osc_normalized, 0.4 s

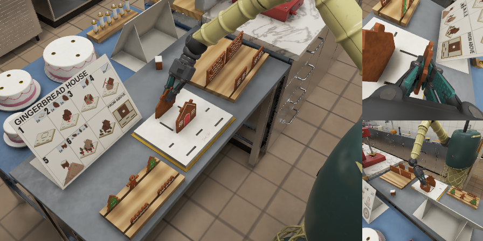R 812 80 110, -4 70 -72, 98 16 11, 7. Camera 65 692 1082, 48 -44 -76, -68 -73 -1

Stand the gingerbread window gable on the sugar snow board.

[0.051, 0.005, -0.025, -0.025, 0.131, -0.003, 0.86]
